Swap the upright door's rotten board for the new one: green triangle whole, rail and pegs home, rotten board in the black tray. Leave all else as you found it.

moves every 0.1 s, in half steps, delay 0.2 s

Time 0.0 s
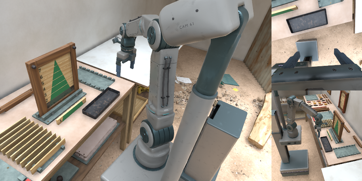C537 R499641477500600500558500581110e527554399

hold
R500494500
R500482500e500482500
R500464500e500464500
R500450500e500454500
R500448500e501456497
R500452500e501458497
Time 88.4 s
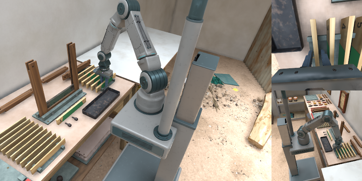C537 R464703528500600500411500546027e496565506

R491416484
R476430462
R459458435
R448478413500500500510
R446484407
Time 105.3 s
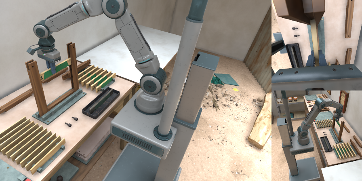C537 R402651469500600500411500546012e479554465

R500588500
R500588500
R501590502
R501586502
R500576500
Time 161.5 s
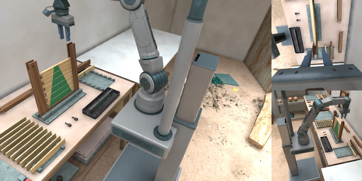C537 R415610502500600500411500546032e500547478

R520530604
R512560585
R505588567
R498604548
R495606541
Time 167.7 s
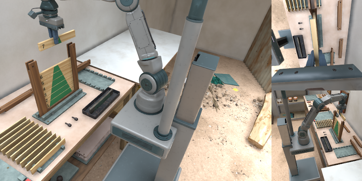C537 R406608477500600500411500547011e494547472

R496536495
R500524500
R502510499
hold
hold
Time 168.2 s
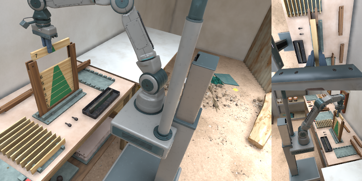C537 R402616469500600500411500547012e489549470

R501522504506500498500
R502544506511500496500
R501548504510500494500
R502536499507500495500e487510505
R499522496
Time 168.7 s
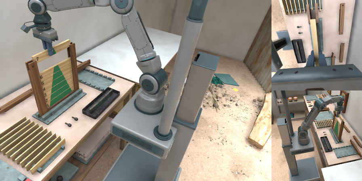C537 R402622470502600504411500546012e487550470

R497512493
R497512493496500501500
R499520498493500505500
R500530500491500506500
R499536503491500504500
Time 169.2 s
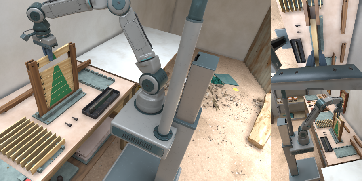C537 R402627469503600506411500546011e486551471

R499532503
R501524502
R501512502
R500504500
hold
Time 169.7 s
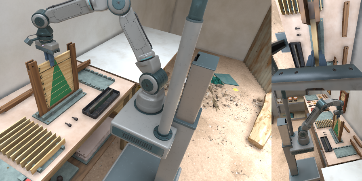C537 R402635469500600500411500546011e486552474

hold
R500500500500500500521
hold
hold
hold
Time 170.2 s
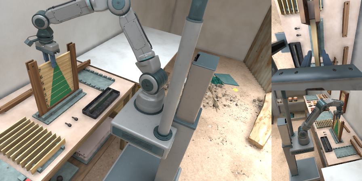C537 R402636469500600500411500546032e486552474

R501482502
R501450502
R507424512
R517416532
R527424558
R537442578
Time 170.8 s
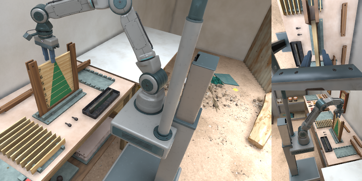C537 R403624471500600500411500546032e490550473

R540458590
R537468597
R528478603
R519488607
R511494610
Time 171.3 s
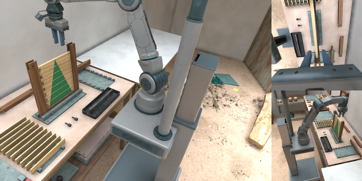C537 R412611493500600500411500546032e498547477

R509496610
R509502608500502500512
R505514605
R498536598
R490562584
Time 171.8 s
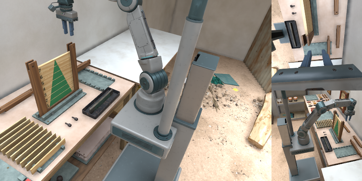C537 R415610519500600500411500546041e497551486

R485582566e479544549
R485592553
R482596548
R482598546
R480598547
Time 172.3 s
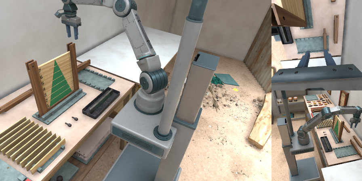C537 R414627539500600499412501547044e491563499

R480596547
R482596546
R482596546
R484588541
R485574534
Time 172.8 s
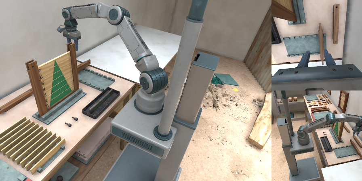C537 R409652552500600499412501547044e483578508

R492548523
R496522512
R499502503
hold
hold
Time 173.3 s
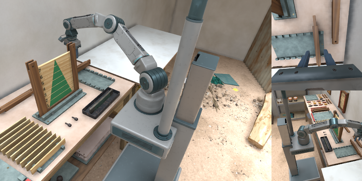C537 R406669560500600500412500547044e478590513

hold
R507536512
R511576523
R514604529
R511604523
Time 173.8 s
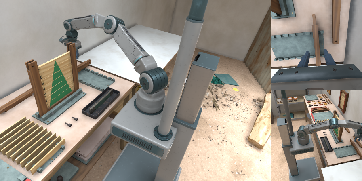C537 R407673561500600500412500547044e478591514

R508596514
R502578506
R500544500
R499514498
hold
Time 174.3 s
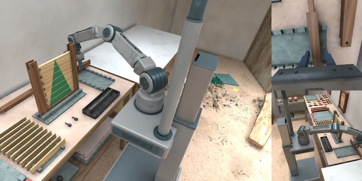C537 R409698565500600500412500547044e475606519

R500500500500498500460
R500500500500498500460
R502500499500500500467
hold
hold
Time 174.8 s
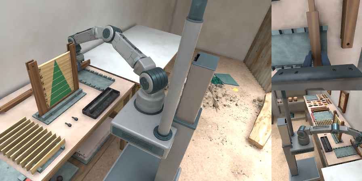C537 R409698565500600500411500546026e475606519

hold
R500464500
R500426500
R504396499
R510388494
R518384491
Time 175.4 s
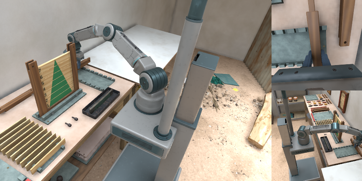C537 R409688565500600500411500546026e477599517

R525386486e536430488
R531388486
R533390485
R534390482
R534390482
